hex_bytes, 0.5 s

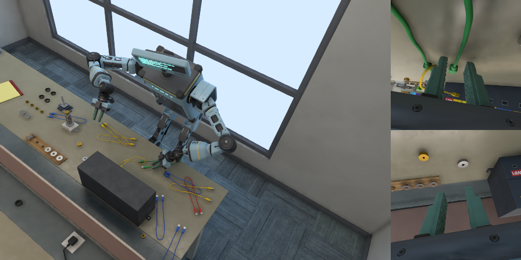R -461 1374 1319, -24 77 -59, 92 0 -38, 27. L -77 1549 1115, -72 69 -7, 10 1 -99, 24. Base. Camera 1568, 9 72 68, 99 -12 0

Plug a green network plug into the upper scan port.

800800800800800800C1B6137F76ED81EB0B831BE0800800800
